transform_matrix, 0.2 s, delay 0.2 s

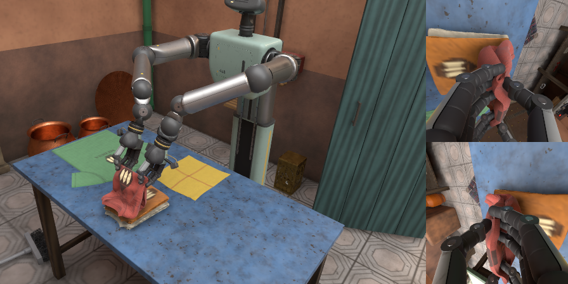R 737 -63 966, 49 0 -87, -87 1 -49, 5, tips 0 -16 144, 23 -3 144, 0 7 148, -23 1 146. L 731 62 963, 43 -17 -89, 90 8 42, 5, tips 0 15 144, 23 3 145, 0 -7 148, -23 0 146. Base. Camera 1403 881 1716, -70 -53 -48, -63 77 6
right matrix: -0.006 -0.874 0.487 0.737 -1.000 0.005 -0.004 -0.063 0.001 -0.487 -0.874 0.966; gripper: 0.005; thumb: 0.000 -0.016 0.144; index: 0.023 -0.003 0.144; middle: 0.000 0.007 0.148; ring: -0.023 0.001 0.146
left matrix: 0.001 0.902 0.431 0.731 0.982 0.079 -0.169 0.062 -0.187 0.424 -0.886 0.963; gripper: 0.005; thumb: 0.000 0.015 0.144; index: 0.023 0.003 0.145; middle: 0.000 -0.007 0.148; ring: -0.023 0.000 0.146
base: 0.000 0.000 0.000

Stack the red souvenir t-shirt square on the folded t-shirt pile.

right matrix: -0.014 -0.892 0.452 0.726 -1.000 0.010 -0.011 -0.062 0.005 -0.453 -0.892 0.951; gripper: 0.000; thumb: 0.000 -0.005 0.140; middle: 0.000 -0.004 0.144; ring: -0.023 -0.002 0.143
left matrix: 0.000 0.921 0.390 0.720 0.983 0.072 -0.171 0.064 -0.185 0.384 -0.905 0.949; gripper: 0.000; thumb: 0.000 0.005 0.140; index: 0.023 0.005 0.144; middle: 0.000 0.002 0.143; ring: -0.023 0.004 0.144
